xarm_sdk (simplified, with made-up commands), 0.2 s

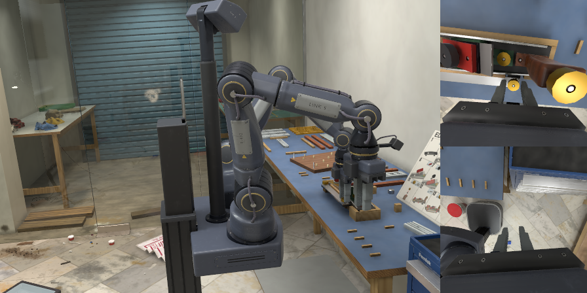R 302 -400 1089, 0 0 -100, 16 -99 0, 23. L 446 48 925, 0 0 -100, 0 -100 0, 31. Base. Camera -147 -1337 1499, 10 97 -24, 99 -12 -6
right.set_servo_cartesian([301.6, -400.0, 1089.1, -179.9, 0.0, 9.0])
right.set_gripper_position(176)
left.set_servo_cartesian([446.2, 48.4, 925.4, 179.9, -0.2, 0.3])
left.set_gripper_position(242)
base.move(0.0, 0.0, 0.0)

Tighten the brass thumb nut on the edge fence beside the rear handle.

right.set_servo_cartesian([301.7, -400.0, 1089.1, -179.9, 0.0, 9.0])
left.set_servo_cartesian([446.0, 48.4, 926.0, 180.0, -0.2, 14.8])
left.set_gripper_position(180)
base.move(0.1, 0.0, 0.0)
